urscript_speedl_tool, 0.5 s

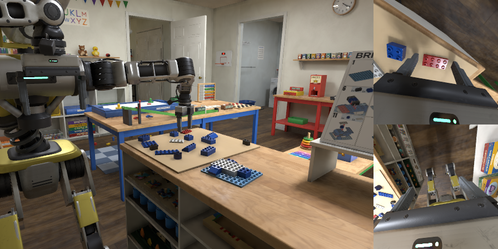R -312 95 579, 0 100 0, -78 0 -63, 110. L -8 313 1247, 0 100 0, 55 0 83, 82. Base. Camera 1144, 0 23 97, 100 -1 0

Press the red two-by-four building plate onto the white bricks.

speedl(in_tool([0.000, 0.000, 0.000, 0.00, 0.00, 0.00]), a=5) # right
rq_move(0) # right
speedl(in_tool([0.001, 0.000, 0.016, 0.00, 0.00, 0.00]), a=5) # left
rq_move(64) # left
set_base([0.000, 0.000, 0.000])
